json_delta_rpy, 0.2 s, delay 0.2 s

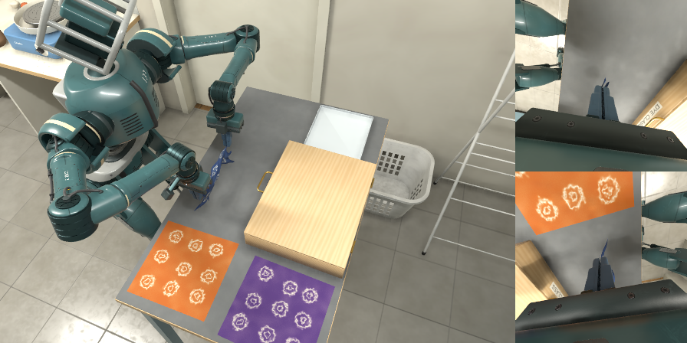R 358 -133 109, 0 9 -100, -100 0 0, 2. L 350 97 109, 0 -8 -100, 100 10 -1, 2. Base. Camera 827 -661 1091, -27 55 -79, 92 38 -5

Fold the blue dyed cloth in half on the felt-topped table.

{"right": {"grip": 0.00}, "left": {"grip": 0.03}}
